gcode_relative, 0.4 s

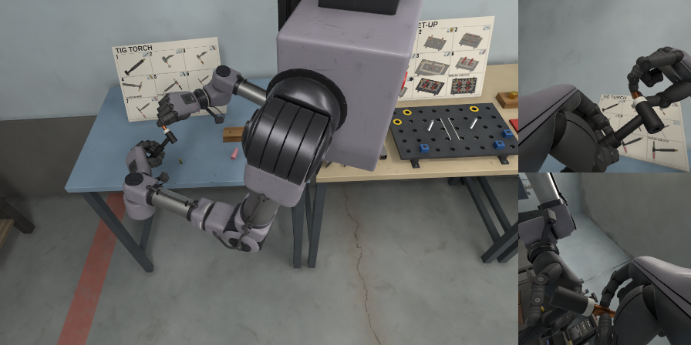R 545 -32 1121, 71 56 -44, -6 66 75, 0, tips 15 35 107, 22 55 109, 5 45 63, -12 43 55, -28 40 51. L 547 10 1052, 8 -86 -51, -77 27 -58, 14, tips 16 -30 124, 22 -60 125, 5 -60 125, -12 -59 121, -30 -55 109. Base. Camera -70 531 1803, 29 -56 -78, -92 -38 -7

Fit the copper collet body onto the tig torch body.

T1 G91 G1 X-0.1 Y1.4 Z-0.1 A-0.5 B0.0 C0.1 S0.0
T2 G91 G1 X0.0 Y0.0 Z0.0 A0.0 B0.0 C0.0 S0.0
